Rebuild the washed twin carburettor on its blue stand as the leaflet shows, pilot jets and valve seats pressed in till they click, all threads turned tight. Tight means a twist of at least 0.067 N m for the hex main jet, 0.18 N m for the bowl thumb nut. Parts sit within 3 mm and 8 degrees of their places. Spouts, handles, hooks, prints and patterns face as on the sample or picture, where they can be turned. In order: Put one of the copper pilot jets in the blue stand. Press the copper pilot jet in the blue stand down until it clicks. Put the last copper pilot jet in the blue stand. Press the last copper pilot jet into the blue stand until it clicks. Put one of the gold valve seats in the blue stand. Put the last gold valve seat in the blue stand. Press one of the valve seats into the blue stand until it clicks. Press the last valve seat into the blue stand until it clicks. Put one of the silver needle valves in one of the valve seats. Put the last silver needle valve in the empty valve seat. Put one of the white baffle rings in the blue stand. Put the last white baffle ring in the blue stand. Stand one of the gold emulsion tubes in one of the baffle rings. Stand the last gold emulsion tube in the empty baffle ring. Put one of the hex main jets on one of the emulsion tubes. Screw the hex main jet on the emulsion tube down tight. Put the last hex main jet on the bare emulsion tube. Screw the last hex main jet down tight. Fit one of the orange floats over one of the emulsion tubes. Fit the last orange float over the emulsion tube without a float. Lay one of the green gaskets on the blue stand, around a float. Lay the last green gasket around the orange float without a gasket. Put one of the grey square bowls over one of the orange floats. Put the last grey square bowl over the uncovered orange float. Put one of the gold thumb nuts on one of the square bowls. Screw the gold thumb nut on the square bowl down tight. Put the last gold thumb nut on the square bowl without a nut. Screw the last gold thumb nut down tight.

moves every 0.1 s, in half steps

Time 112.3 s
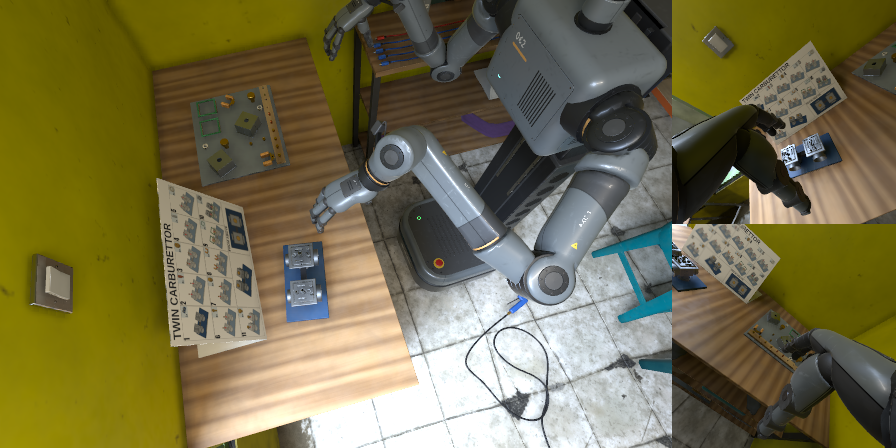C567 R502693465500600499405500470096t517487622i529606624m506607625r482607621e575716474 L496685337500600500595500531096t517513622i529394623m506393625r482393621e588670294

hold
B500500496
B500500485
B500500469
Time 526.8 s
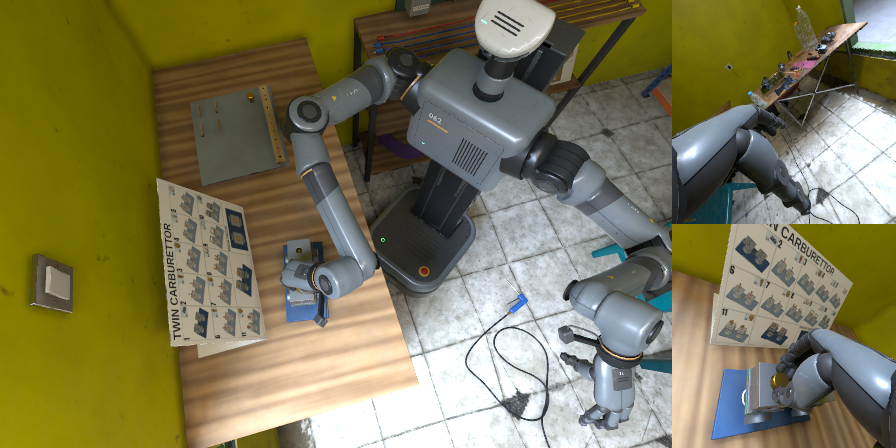C567 R471730302500600501409499542019t514527624i525564624m506563625r486543556e475666381 L615706246499600500483500598096t517513622i529394623m506393625r482393621e673704318

hold
R497502497501504499500
hold
hold
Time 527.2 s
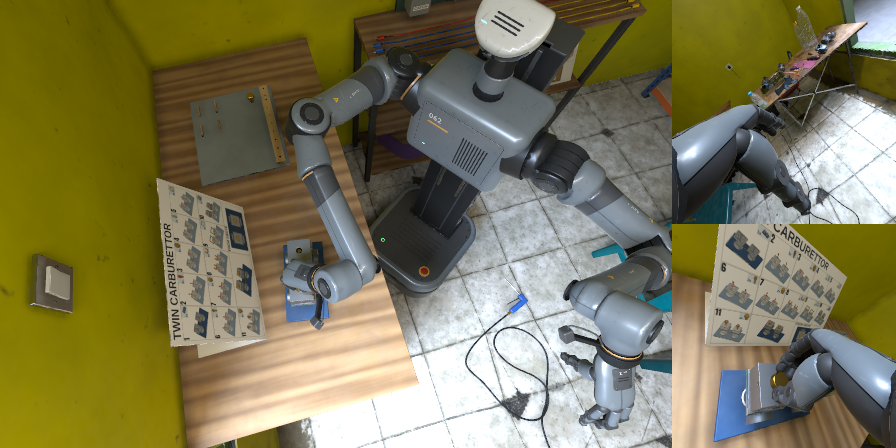C567 R471730302500600501411499545020t514528624i525564625m506563625r486543556e477666379 L615706246499600500483500598096t517513622i529394623m506393625r482393621e673704318

R499498496500500500500t505514496i499494498m500493497
R499496496500498500500t502505499i500498499m500498499
R499498496501496499500t500499500i500501500m500501500
R499498496501490499500t500499500i500501500m500501500
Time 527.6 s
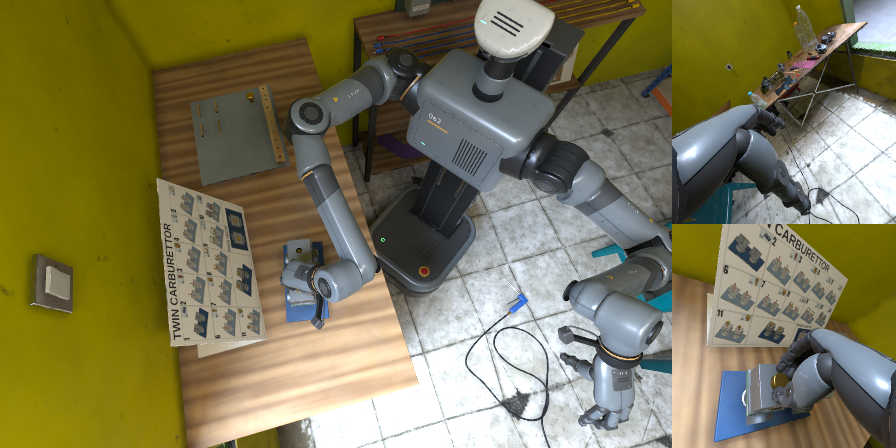C567 R471730302500600501409499542022t514526624i525565624m506565625r486543556e476666380 L614706245500600500483500598096t517513622i529394623m506393625r482393621e673704318

R500500497501460499500t500498500i500502500m500501500
R503502500501428499500t500498500i500503500m500501500e467480547
R503502503500406500500t500496500i500503500m500502499
R503500503500396500500m500503499
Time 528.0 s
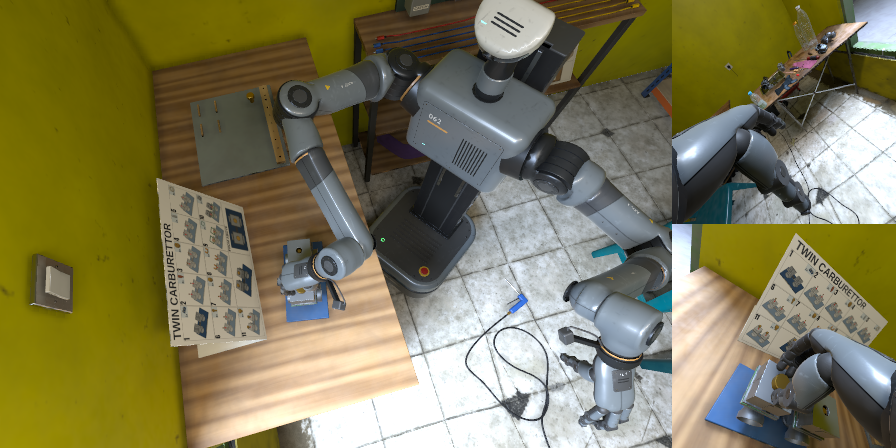C567 R471730302499600501401500487028t514523624i525568625m506568625r486543556e470663389 L614706245499600500483500598096t517513622i529394623m506393625r482393621e673704318

R501500501501390499500e456490591
R500500503500390497500t501500500m500501500r500498504
R497496503499392499500t502501500r500497506e471498585
R497494503496394498500t502502500r500498508
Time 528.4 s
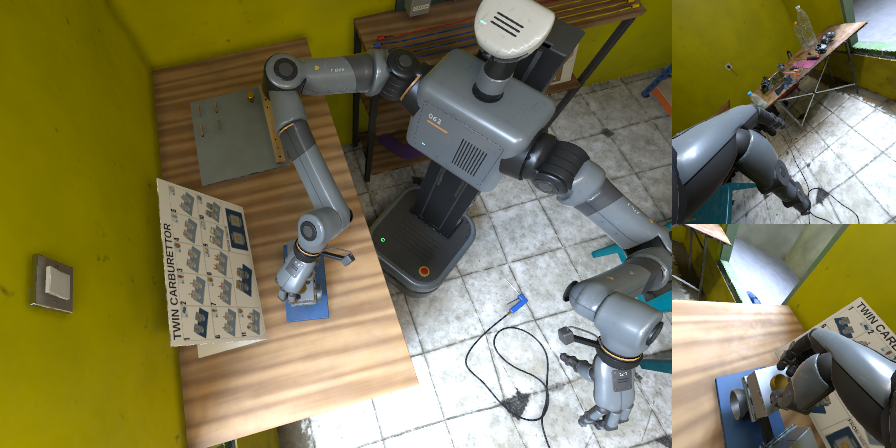C567 R471729302500600501443501418030t515523624i526569625m506570624r487540561e462661407 L614706245499600500483500598096t517513622i529394623m506393625r482393621e673704318

R497496503497404497500e490492551
R496498501499416499500r500500504
R496498498500422500500
R497500500500428500500r500500502
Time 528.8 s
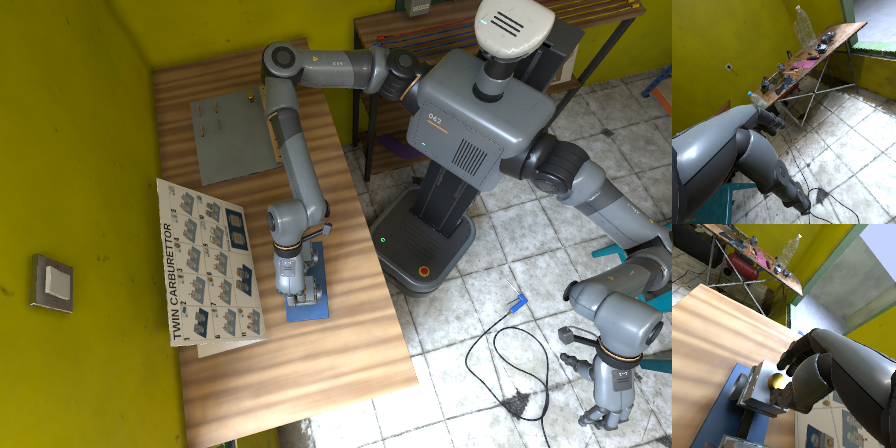C567 R471729302500600501503501400028t516524624i526569625m506570624r487540566e461660415 L614706245499600500483500598096t517513622i529394623m506393625r482393621e673704318

R499500499499430501500
R500500500499426501500e491562481
R500502503501416501500e492592469
R498506504503408500500e506582448
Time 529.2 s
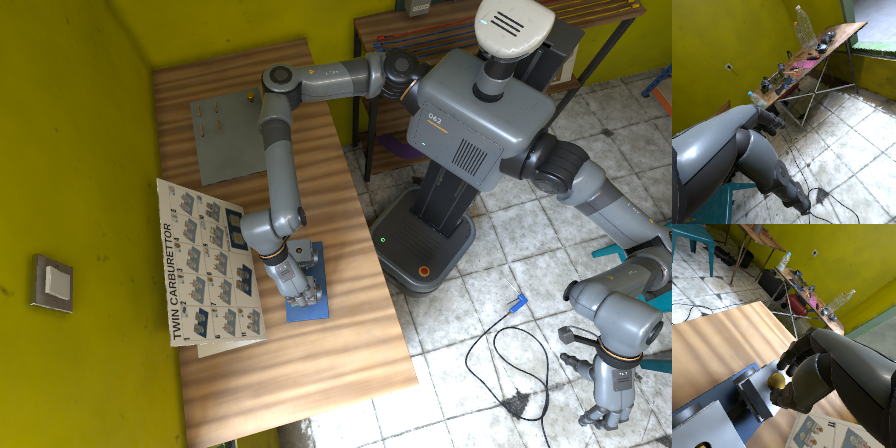C567 R471729302500600500558500419028t516524624i526569625m506570624r487540567e460672411 L614706246499600500483500598096t517513622i529394623m506393625r482393621e673704318

R499504501501398501500
R500504500501392501500
R503504500503402500500
R504504502503416500500e555494401
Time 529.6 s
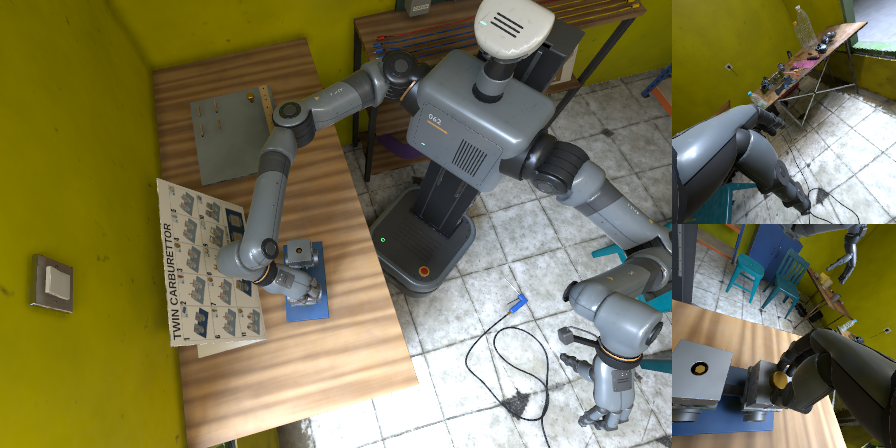C567 R471730302501600500598499480029t516524624i526569625m506570624r487540567e467681391 L614706245500600500483500598096t517513622i529394623m506393625r482393621e673704317

R503502503501446501500
R500500503
hold
R499500501501500501500t501501500
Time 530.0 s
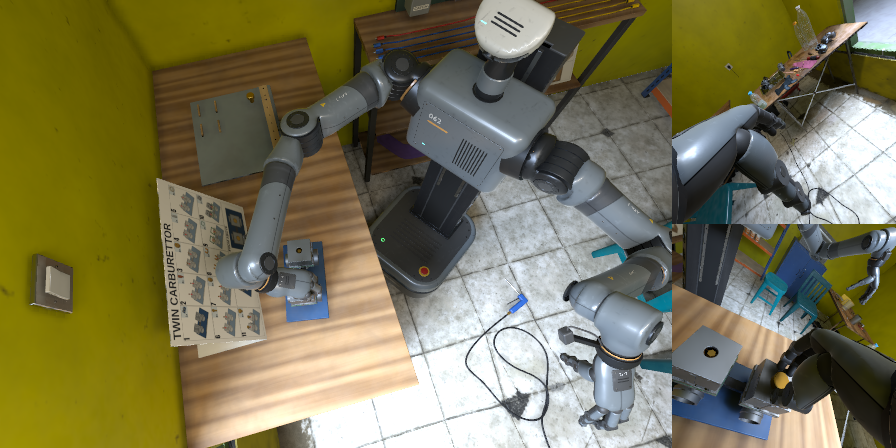C567 R471730303501600500600499496029t516524624i526569625m506570624r487540567e472680384 L614706245500600500483500598096t517513622i529394623m506393625r482393621e673704318

hold
Rt500503500i500499500m500499500
R500500500501502501500t500506500i500495500m500495500
R500500500500510500500
